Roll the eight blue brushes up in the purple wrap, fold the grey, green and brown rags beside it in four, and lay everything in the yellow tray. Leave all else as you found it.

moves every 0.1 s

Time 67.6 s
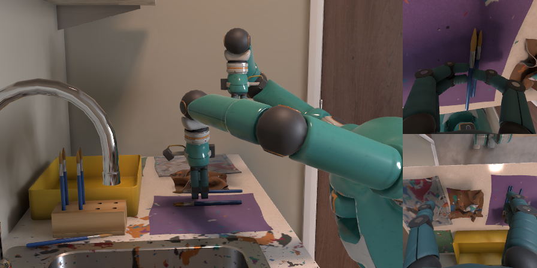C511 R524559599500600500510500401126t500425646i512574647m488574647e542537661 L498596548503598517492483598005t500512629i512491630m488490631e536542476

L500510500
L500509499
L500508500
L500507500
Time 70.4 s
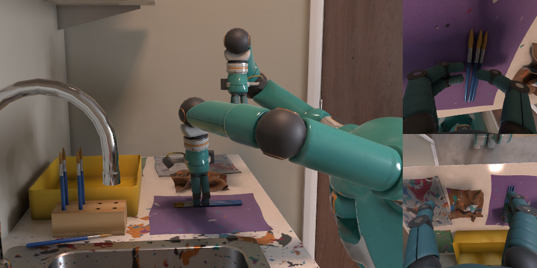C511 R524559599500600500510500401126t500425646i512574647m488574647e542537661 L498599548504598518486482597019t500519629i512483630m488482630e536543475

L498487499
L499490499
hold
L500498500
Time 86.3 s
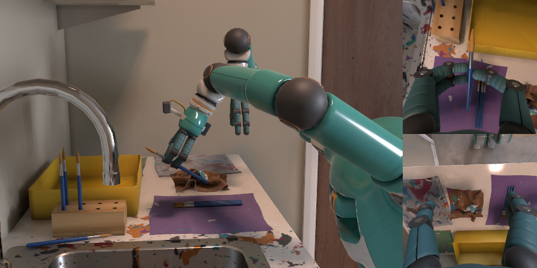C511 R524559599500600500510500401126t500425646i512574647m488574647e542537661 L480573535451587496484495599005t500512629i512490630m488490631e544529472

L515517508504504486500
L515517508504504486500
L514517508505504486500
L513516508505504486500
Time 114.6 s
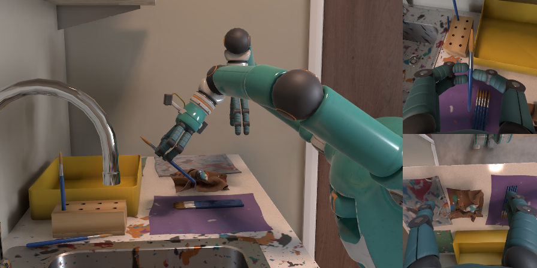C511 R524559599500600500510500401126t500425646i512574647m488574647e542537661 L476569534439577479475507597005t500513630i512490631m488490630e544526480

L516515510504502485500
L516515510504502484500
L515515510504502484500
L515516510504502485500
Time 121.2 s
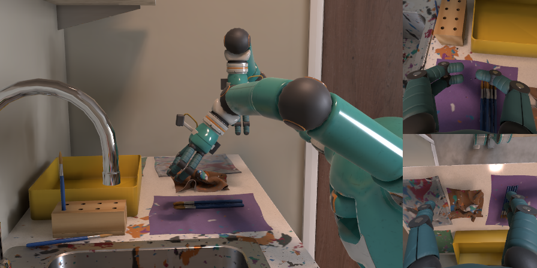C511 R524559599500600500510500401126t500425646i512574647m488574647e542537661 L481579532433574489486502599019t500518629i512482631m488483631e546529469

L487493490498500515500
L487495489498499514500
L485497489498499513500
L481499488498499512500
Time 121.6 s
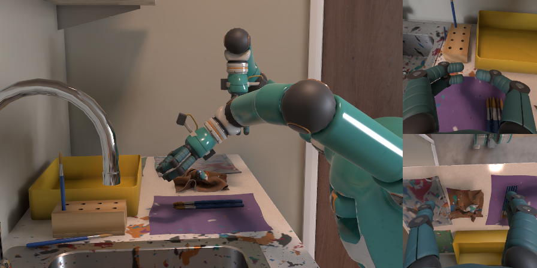C511 R524559599500600500510500401126t500425646i512574647m488574647e542537661 L474576528419557487485502599019t500518629i512482631m488483631e546530466

L478499488499500512500e499505496
L477499487499500512500
L476499487498499512500
L475500486498499512500
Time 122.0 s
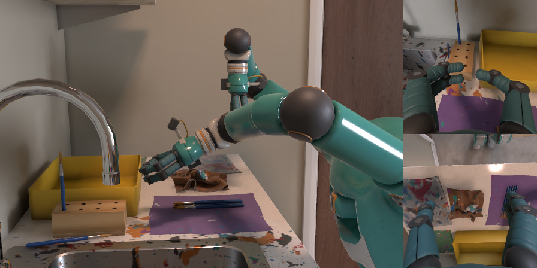C511 R524559599500600500510500401126t500425646i512574647m488574647e542537661 L464576522410541485484502599019t500518629i512482631m488483631e545533464

L474500486499500512500
L474499486499500512500
L474500487498500511500
L474500487498499511500
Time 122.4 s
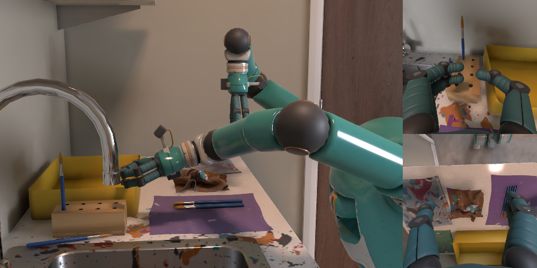C511 R524559599500600500510500401126t500425646i512574647m488574647e542537661 L452575516405525484483501599019t500518629i512482631m488483631e543539463

L474500488499499510500e494511502
L475500488499500509500e494510503
L476500489499500509500e494510503
L476500490499500508500e495503508
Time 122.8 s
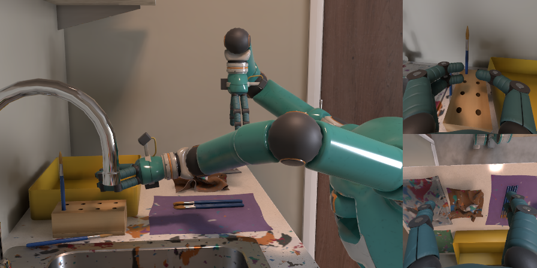C511 R524559599500600500510500401126t500425646i512574647m488574647e542536661 L441575510402511482482501598019t500518629i512482631m488483631e540544464

L478501492499500507500e497489519
L480499493499500506500e498481526
L483498494e498488520
L486499496e497499510
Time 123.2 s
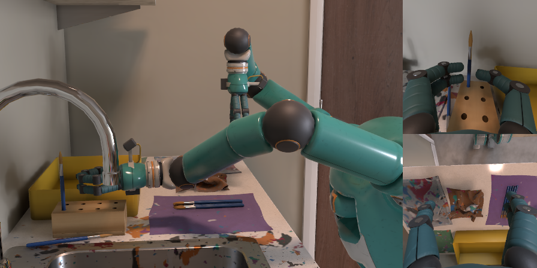C511 R524559599500600500510500401126t500425646i512574647m488574647e542536661 L432574507402502482482501598019t500518629i512482631m488483631e539539473

L487502497e496505505
L487500497e496505505
L488500498
L490501499
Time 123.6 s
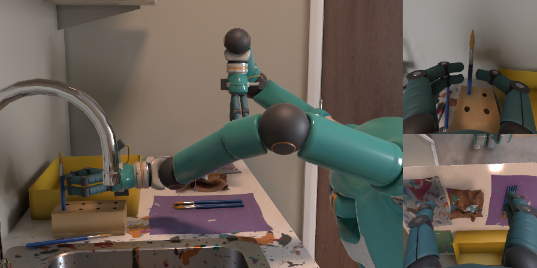C511 R524559599500600500510500401126t500425646i512574647m488574647e542537661 L426575506402503482482501598019t500518629i512482631m488483631e537541475

L491500499
L493500499
L496500499
hold
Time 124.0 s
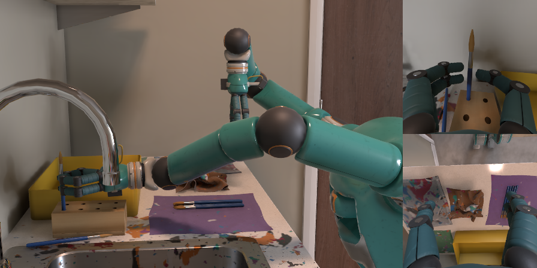C511 R524559599500600500510500401126t500425646i512574647m488574647e542537661 L423575505402503482482501598019t500518629i512482631m488483631e536542476

hold
hold
hold
L499500500
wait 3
Lt500494500i500505500m500505500
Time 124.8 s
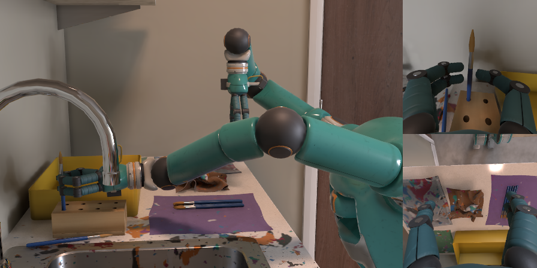C511 R524559599500600500510500401126t500425646i512574647m488574647e542537661 L423575505402503482482500598019t500518629i512482631m488483631e536543476

hold
Lt500495500i500505500m500505500
Lt500497500i500505500m500505500
Lt500497500i500505500m500505500
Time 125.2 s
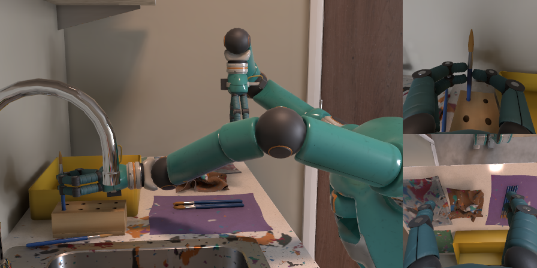C511 R524559599500600500510500401126t500425646i512574647m488574647e542537661 L423575505402503482482500598007t500512630i512489631m488489631e536543476

Lt500502500i500505500m500502500
Lt500500499i500501499m500501499
Lt500498498i500501498m500502498
hold
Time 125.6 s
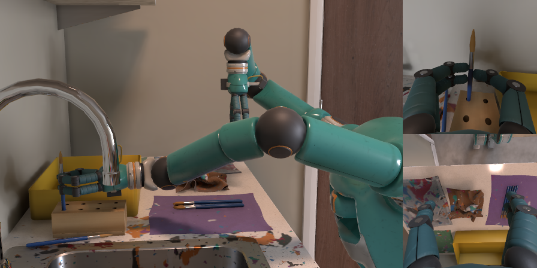C511 R524559599500600500510500401126t500425646i512574647m488574647e542537661 L423575505402503482482500598006t500513629i512490630m488490630e536543476

Li500501499m500502499
Lt500497499
hold
hold
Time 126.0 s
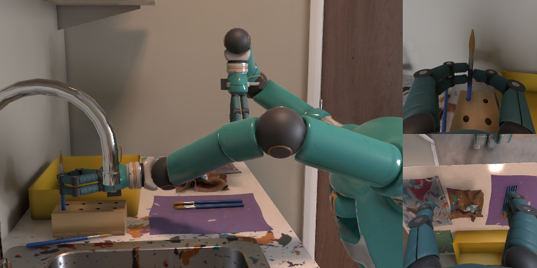C511 R524559599500600500510500401126t500425646i512574647m488574647e542537661 L423575505402503482482501598005t500512629i512490630m488490630e536543476

L500496500
L501491500
L501486500
L500484500
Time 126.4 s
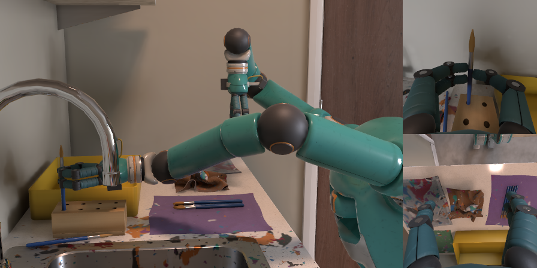C511 R524559599500600500510500401126t500425646i512574647m488574647e542537661 L423570505402503482482501598005t500512629i512490630m488490630e537541476

L499482500
L500481500
L500482500
L500483500e504490502
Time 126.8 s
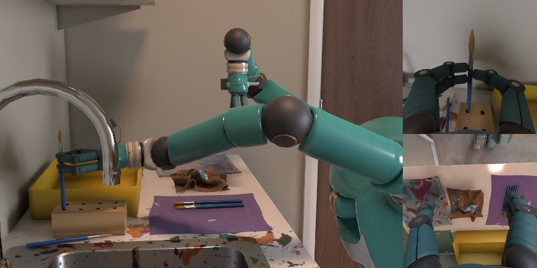C511 R524559599500600500510500401126t500425646i512574647m488574647e542537661 L423562505402503482482500598005t500512629i512490630m488490630e539537475

L500485500e504490503
L502488500
L511492503500500498500
L522496505500500495500
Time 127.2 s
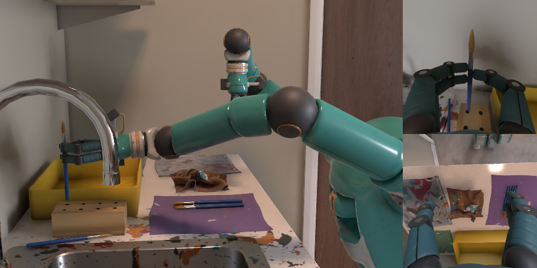C511 R524559599500600500510500401126t500425646i512574647m488574647e542537661 L426558506402505482482501598005t500512629i512490630m488490630e541533475

L531497508501499492500e513486486
L537497509501499491500e514486485
L540498510500499490500e515487485
L541498511500499489500e514490485
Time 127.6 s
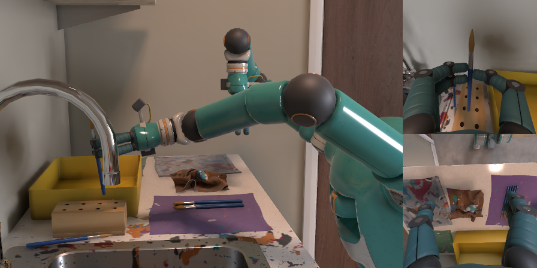C511 R524559599500600500510500401126t500425646i512574647m488574647e542537661 L443557510404519481481503598005t500512629i512490630m488490630e547527469

L539498512501499488500e510494487
L536498512501499488500e506499489
L529502512501500488500e502502493
L522505511501499488500e499503499
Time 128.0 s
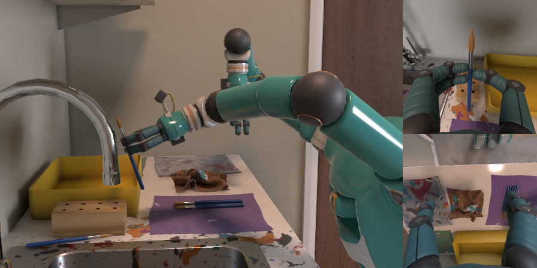C511 R524559599500600500510500401126t500425646i512574647m488574647e542537661 L458557516409536481481504598005t500512629i512490630m488490630e550526464

L519506512500499487500e496503503
L518508513500499486500
L518509514501499486500
L518510514501499485500
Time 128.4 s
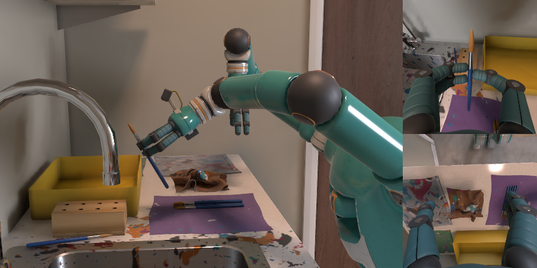C511 R524559599500600500510500401126t500425646i512574647m488574647e542536661 L466562522418554480481508598005t500512629i512490630m488490630e549526467

L518510514501499485500
L517511514501499485500
L517512515501499484500
L516513515501499484500
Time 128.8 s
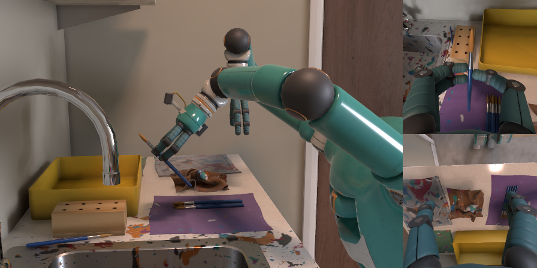C511 R524559599500600500510500401126t500425646i512574647m488574647e542536661 L474567528434572480482510598005t500512629i512490630m488490630e547525472

L516514516501499484500
L516515515501499484500
L516514515501500484500
L515515515501500484500
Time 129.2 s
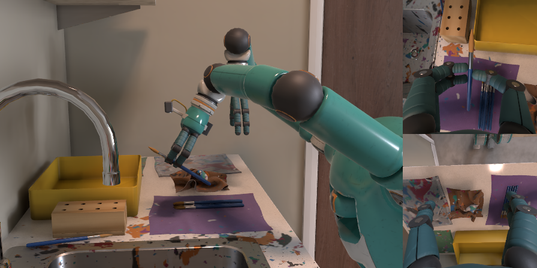C511 R524559599500600500510500401126t500425646i512574647m488574647e542536661 L482574535453586481484513598005t500512629i512490630m488490630e544526479

L514515514501499485500
L513515514500499485500
L513516513500499485500
L512516513501499486500
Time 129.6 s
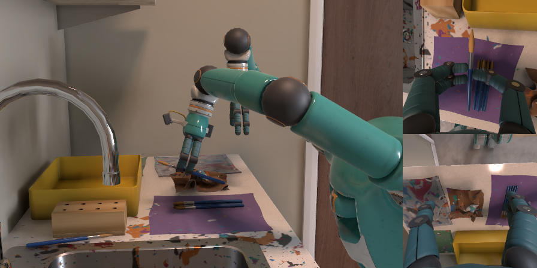C511 R524559599500600500510500401126t500425646i512574647m488574647e542536661 L488581541474595481486516598005t500512629i512490630m488490630e540530486

L512516513501499487500e495507515
L511515512501499488500e497503516
L510514511501500489500
L510514510501500489500
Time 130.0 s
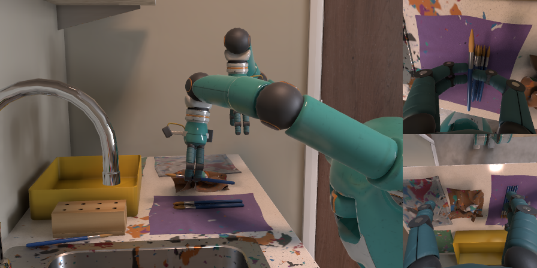C511 R524559599500600500510500401126t500425646i512574647m488574647e542537661 L494587546492598483488516598005t500512629i512490630m488490630e538533493

L509515509500499490500
L508514509500499491500
L507513508501500492500
L506512506501500493500
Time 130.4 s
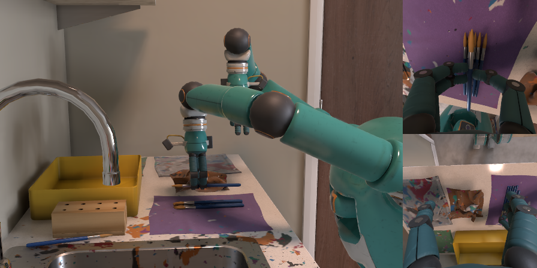C511 R524559599500600500510500401126t500425646i512574647m488574647e542537661 L497593550505598483490517598005t500512629i512490630m488490630e535538497

L504511503
L502510501
L500510500
L499509499
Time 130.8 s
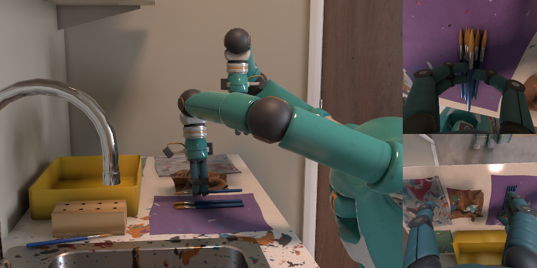C511 R524559599500600500510500401126t500425646i512574647m488574647e542537661 L498598550507598483490517598005t500512629i512490630m488490630e534540498

L499508500
L500506500
hold
L500501500
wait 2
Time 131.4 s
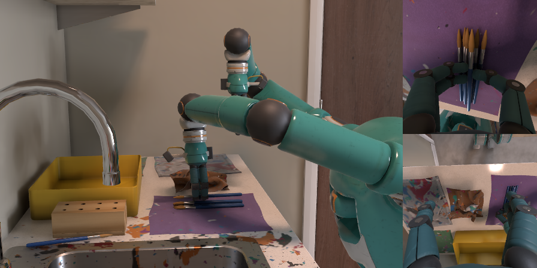C511 R524559599500600500510500401126t500425646i512574647m488574647e542537661 L498600551507598484490517598005t500512629i512490630m488490630e534541497

L500501500500501500500
L500501500499502500500t500499499i500501500
Lt500499500m500501500
Lt500501500i500499500m500499500
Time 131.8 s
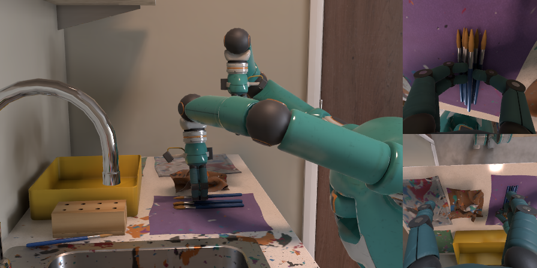C511 R524559599500600500510500401126t500425646i512574647m488574647e542537661 L498600550507598483492518598006t500512629i512490631m488490631e534542498

Lt500502500i500498500m500498500
Lt500504500i500496500m500496500
Lt500504500i500495500m500495500
Lt500504500i500495500m500495500
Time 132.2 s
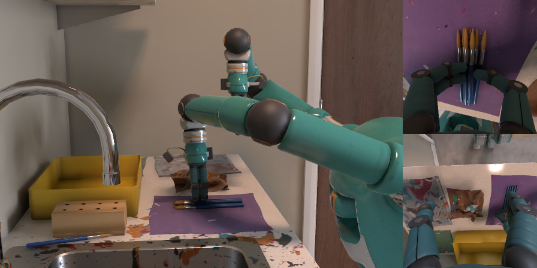C511 R524559599500600500510500401126t500425646i512574647m488574647e542537661 L498600550507598483492518598013t500516629i512486631m488486631e534542498

hold
hold
hold
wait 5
L500496499
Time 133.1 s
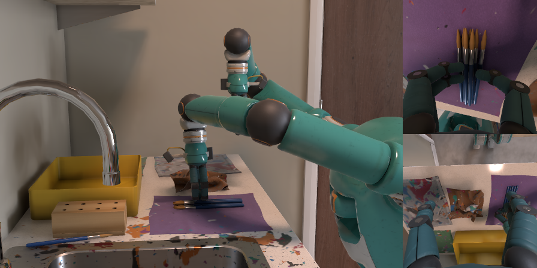C511 R524559599500600500510500401126t500425646i512574647m488574647e542537661 L498600550507598482492518598018t500518629i512483631m488483631e534542498

L499491499
L498488499
L498487499
L499487499
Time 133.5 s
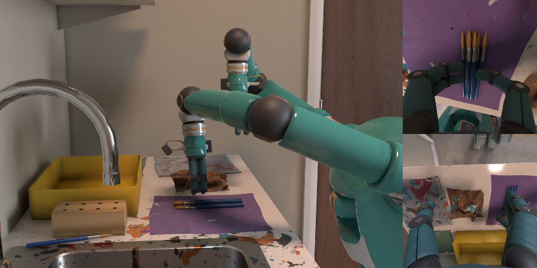C511 R524559599500600500510500401126t500425646i512574647m488574647e542537661 L497595550507598483491518598018t500518629i512483631m488483631e534540498

L499490500
L499495500
hold
hold
